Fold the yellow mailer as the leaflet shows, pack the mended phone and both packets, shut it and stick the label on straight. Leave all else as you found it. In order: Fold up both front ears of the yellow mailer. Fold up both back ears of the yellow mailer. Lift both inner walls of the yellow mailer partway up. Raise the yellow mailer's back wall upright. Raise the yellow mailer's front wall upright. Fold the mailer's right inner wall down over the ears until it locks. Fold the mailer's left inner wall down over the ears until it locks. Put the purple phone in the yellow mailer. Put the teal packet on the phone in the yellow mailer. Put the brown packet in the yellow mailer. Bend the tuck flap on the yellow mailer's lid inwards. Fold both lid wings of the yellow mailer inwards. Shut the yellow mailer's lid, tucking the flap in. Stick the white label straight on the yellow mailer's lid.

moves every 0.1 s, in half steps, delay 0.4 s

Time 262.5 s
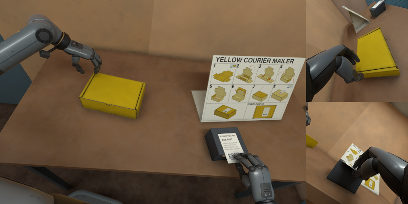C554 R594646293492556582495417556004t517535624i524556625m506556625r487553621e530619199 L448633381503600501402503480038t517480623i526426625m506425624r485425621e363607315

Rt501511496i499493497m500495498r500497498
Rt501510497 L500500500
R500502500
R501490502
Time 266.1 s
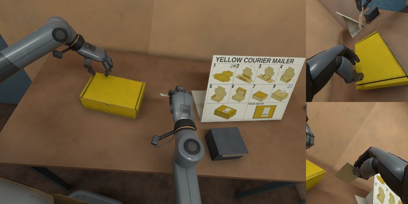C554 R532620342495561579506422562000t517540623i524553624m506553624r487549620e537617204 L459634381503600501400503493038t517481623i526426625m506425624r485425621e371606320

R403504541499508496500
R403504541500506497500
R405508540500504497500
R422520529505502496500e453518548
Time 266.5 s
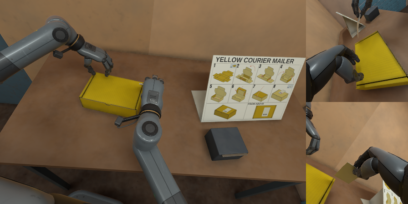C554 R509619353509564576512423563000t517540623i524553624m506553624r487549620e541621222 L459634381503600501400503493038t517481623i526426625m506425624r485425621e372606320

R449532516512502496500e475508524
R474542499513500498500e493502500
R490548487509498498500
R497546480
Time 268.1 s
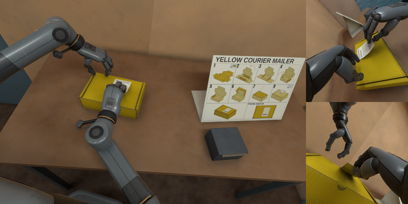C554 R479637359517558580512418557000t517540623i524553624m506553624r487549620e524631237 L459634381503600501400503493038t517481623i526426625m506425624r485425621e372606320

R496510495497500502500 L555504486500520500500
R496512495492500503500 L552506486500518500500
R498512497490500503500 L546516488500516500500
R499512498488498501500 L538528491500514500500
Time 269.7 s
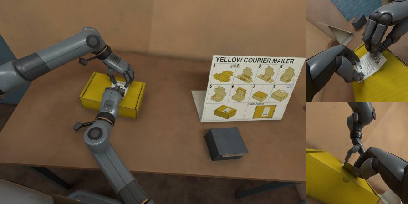C554 R478641356515564575513424563000t517540623i524553624m506553624r487550620e522632235 L481642375502600500402502520038t516480623i526426625m506425624r485425621e390604326

Lt500502500
Rt500507498i500495499r500501500
hold
Lt500503500
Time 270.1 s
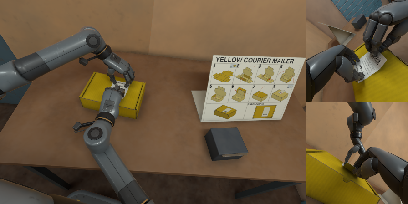C554 R478641356515564575513424563000t517540623i524553624m506553624r487550620e522632235 L481642375502600500402502520038t517480624i526426625m506425624r485425621e390604326

R502500503498502501500t500504499i500498499m500498499
R502502506t500501500i500500499m500499500
R502500506497500500500t500499500i500501500m500501500
R502498506t500498500i500502500m500502500r500502500
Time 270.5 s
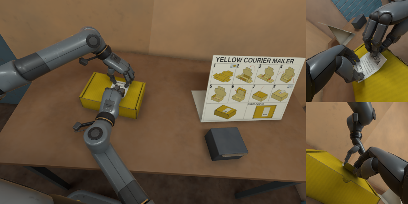C554 R478641356515564575513424563000t517540623i524552625m506553624r487551620e522632235 L481642375502600500402502520038t517480624i526426625m506425624r485425621e390604326

R502496506498500501500t500498500i500502500m500503500r500503500
R502496506t500497500i500503500m500503500r500503500
R502496506t500491500i501509500m500508500r499510501
R501496504t499484499i501514500m500513500r499513501 Lt500503501
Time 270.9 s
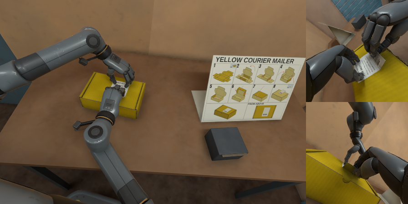C554 R478641357516566574513425564000t517538624i524553625m506554625r487551620e522632235 L481642375502600500402502520038t517481623i526426625m506425624r485425621e390604326

R499494506t499482499i501513500m500512500
R500496507t499485499r499509500
R501496504t499491499m500503500
R500496503
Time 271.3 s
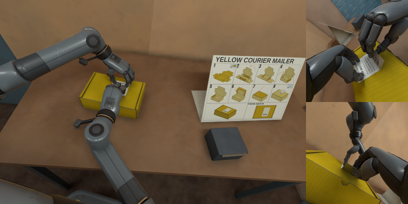C554 R478640358515566574514425565011t518533624i525560624m506560624r486559620e521632236 L481642375502600500402502520038t517481623i526426625m506425624r485425621e390604326

R500496503t499499500
Rt500502500
Rt500504500
Rt500504501
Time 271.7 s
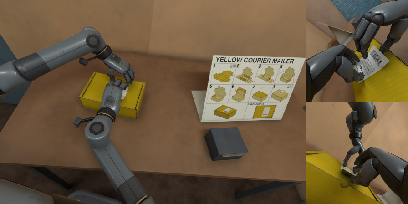C554 R478639359515566574514425565038t517515622i526570624m506570624r485570621e521632237 L481642375502600500402502520038t517481624i526426625m506425624r485425621e390604326

Rt500504501
Rt500504501
Rt500504500
L497512502499500498500
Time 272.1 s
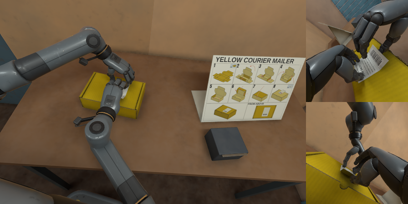C554 R478638359515566574514425564037t517517623i526570624m506570624r485570621e521632237 L481642375502600500402502520038t517481624i526426625m506425624r485425621e390604326

Rt500502500
R500502503 Lt500504500
hold
hold
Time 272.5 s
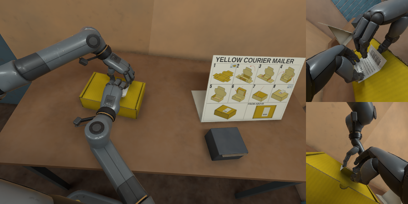C554 R478638359515566574514425565032t517522623i526570624m506570624r485570621e521632237 L481642375502600500402502520038t517481624i526426625m506425624r485425621e390604326

R499502498496500501500
R498502494491500502500
R497498490487500502500t500499500
R498494487485500504500 Lt499503500
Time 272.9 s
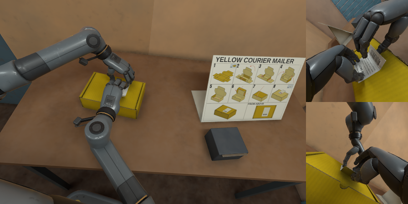C554 R478638359515566574514425565030t517524623i526570624m506570624r485570621e521632237 L481642375503600500402503520039t517481623i526426625m506425624r485425621e390604326

R497494490t499500500
R498496494497500500500 Lt496503501
L497510502t495504501
hold
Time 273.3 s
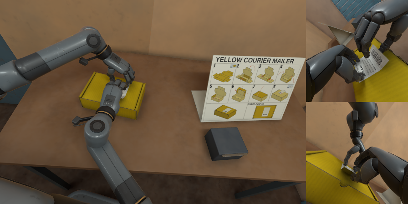C554 R478639357514572568515430570031t517522624i526570624m506570624r485570621e520633236 L481642375502600499402503520039t519481623i526426625m506425624r485425621e390604326

R500500500 Lt494504500
R500502503509504498500t500501500
R500506507515506496500
R498506507510504497500 Lt496503500
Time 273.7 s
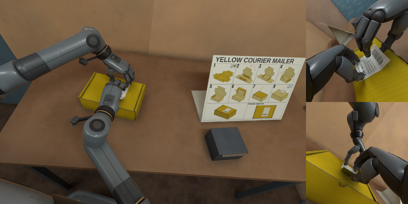C554 R477639356514573567515432572032t517522624i526570624m506570624r485570621e519633235 L481642375502600499402503520039t519481624i526426625m506425624r485425621e390604326

R499502506504502499500
hold
hold
Lt498501501
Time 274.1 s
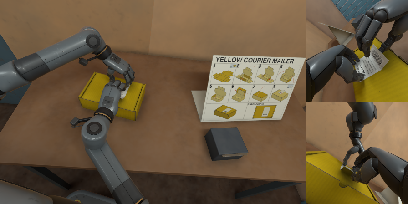C554 R477639357517568571516427566031t517523624i526570624m506570624r485570621e519633235 L481642375502600499402503520040t516482623i526426625m506425624r485425621e390604326

hold
Lt499500501
hold
Lt500499500
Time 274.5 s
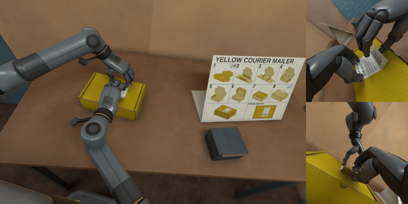C554 R477639357518567572516426565030t517523624i526570624m506570624r485570621e518633236 L481642375502600500402502520040t515483623i526426625m506425624r485425621e390604326

R499502498498500501500 Lt501499500
R499502496496500501500 Lt501499499
R498498491490500503500
R497498490485500504500
R498498494 Lt501499500
R500500497496500501500 Lt501498500
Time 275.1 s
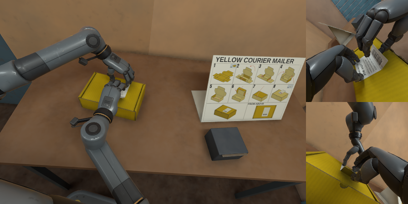C554 R477639357517568572516426566030t517523624i526570624m506570624r485570621e518633235 L481642375502600500402502520040t515482624i526426625m506425624r485425621e390604326

hold
R501502502 Lt502498500
Rt500497500i500502500m500503500r500503500
R499496496493500500500t500492500i501508500m500508500r499509500
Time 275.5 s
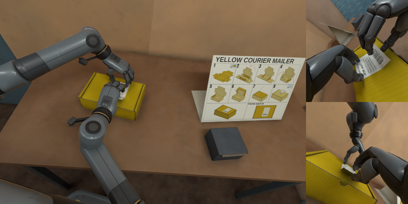C554 R477638355516573566517432571030t517523624i526570624m506570624r485570621e517633234 L481642375502600500402502520040t516482623i526426625m506425624r485425621e390604326

R499490488485500504500t500487500i501513500m500513500r499513500 Lt502498501
R496484478484500505500t500484500i502516500m500516500r499516500 Lt502497501
R494478469485500504500t500483500i502516500m500517500r499516500 L500510497
R500478467487500502500 L500500493499504498500
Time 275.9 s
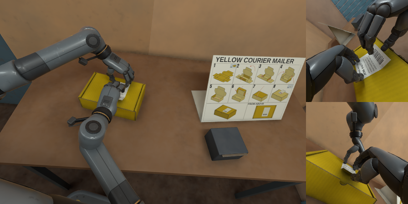C554 R477638354516574566518432572032t517523624i526571624m506571624r485571621e516634234 L481642376502600500402502520040t516482623i526426625m506425624r485425621e390604326

R511480469487500502500e506498488 L499488486499506498500t502497500
R538478474485500504500 L496480475
R559476478482500503500 L491480464t499501499
R569480485484500502500 L489494458
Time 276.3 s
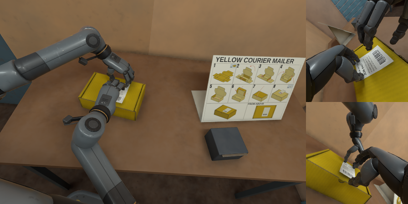C554 R476635349514581557519441578067t517505624i527589625m506589625r484589621e514634232 L481642376502600500402502520039t516482624i526426625m506425624r485425621e390604326

R574482492487500502500 L490510460
R576484495488500504500e538488494 L495520476
R575486496490500503500e540486497 L500522493
R576486498488500501500e538486497 L500518500500502500500
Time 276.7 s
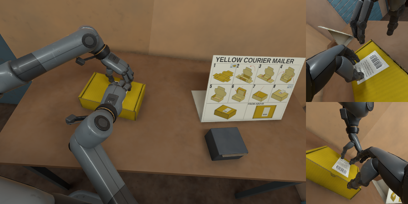C554 R483630343511587548521451585079t516499624i528594625m506595625r483594621e517633229 L480639370503600499403503523037t518479624i526426625m506425624r485425621e387605325

R570486497488500501500e532486499 L500510500
R542490499e520490500 L500498500
R513498500 L499484498
L495476484
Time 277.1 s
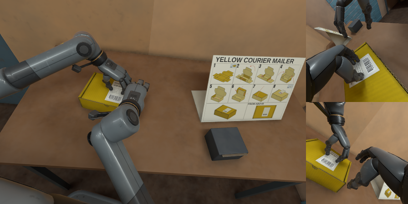C554 R500627341509592539521460589079t516499624i528594625m506595625r483594621e525631227 L478642365503600499403503523038t517481623i526426625m506425624r485425621e383608322

R499500498 L491480464
L489496456
L490510460
L495518476
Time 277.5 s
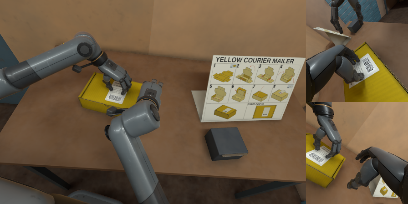C554 R509625341508594534522465591079t516499624i528594625m506595625r483594621e529628227 L478641365503600499403503524038t517481623i526426625m506425624r485425621e383608322

L498522494
L500520500
L500512500
L500508500
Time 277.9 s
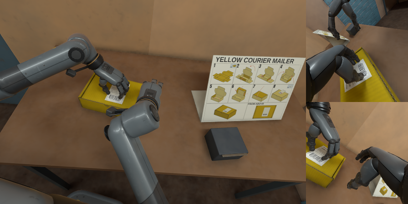C554 R509625340508594534522465591079t516499624i528594625m506595625r483594621e529628227 L476640356503600500403503524038t517481623i526426625m506425624r485425621e378610318

Lt500500501
hold
hold
L498484501t500507500i501494500m500494500r500495500
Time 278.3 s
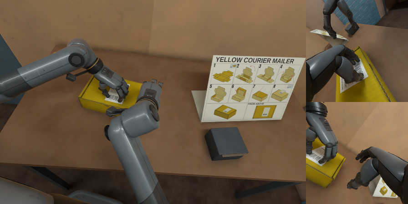C554 R509625341508594534522465591079t516499624i528594625m506595625r483594621e529628227 L476643355503600500403503524039t517481623i526426625m506425624r485425621e378611317

L493458500499498498500t500514500i501488500m500489500r499489500
L471440505499488498500t500517500i501484500m500484500r499485500
L444440505500480500500t500517500i502483500m500483500r498483500
L426448506500476500500t500512500i501487500m500487500r499487500
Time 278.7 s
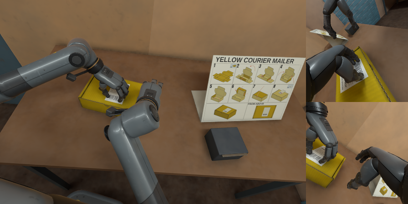C554 R509625340508594535522465591079t516499624i528594625m506595625r483594621e529628227 L476642355502600500403502524039t517481624i526426625m506425624r485425621e378611318

L419458506500474500500
L415468507498472501500m500497500
L416476506498474501500
L426482506500478500500
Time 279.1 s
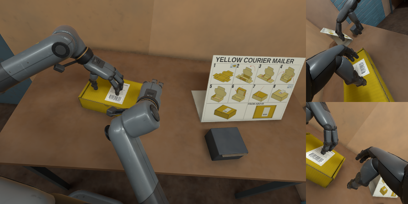C554 R509625341508594534522465591079t516499624i528594625m506595625r483594621e529628227 L468630356503600500401503513079t517501624i528406625m506406625r483406621e372609318

L441488505500482500500e464502469
L467494503498490501500
hold
hold
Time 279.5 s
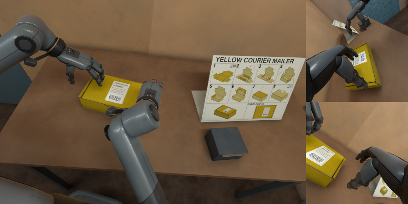C554 R509625341508594534522465591079t516499624i528594625m506595625r483594621e529628227 L449624358503600500400503493087t517505624i528401625m506401625r483402621e358608310

hold
hold
hold
hold
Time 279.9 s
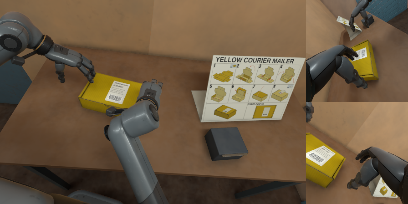C554 R509625341508594534522465591079t516499624i528594625m506595625r483594621e529629227 L443622358503600500401503486087t517505624i528401625m506401625r483402621e353609306

hold
hold
hold
hold
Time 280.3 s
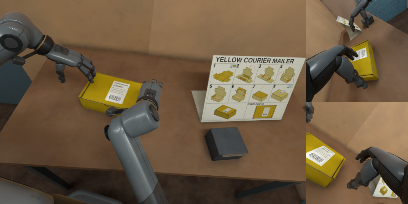C554 R509625341508594534522465591079t516499624i528594625m506595625r483594621e529629227 L443622358503600500401503486087t517505624i528401625m506401625r483402621e353609306

hold
hold
hold
hold
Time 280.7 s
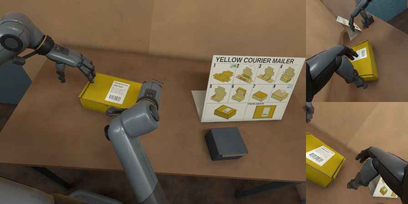C554 R509625341508594534522465591079t516499624i528594625m506595625r483594621e529629227 L444622358503600500401503486087t517505624i528401625m506401625r483402621e353609306

hold
hold
hold
hold
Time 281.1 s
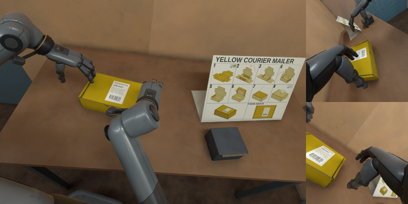C554 R509625341508594534522465591079t516499624i528594625m506595625r483594621e529629227 L443622358503600500401503486087t517505624i528401625m506401625r483402621e353609306

done
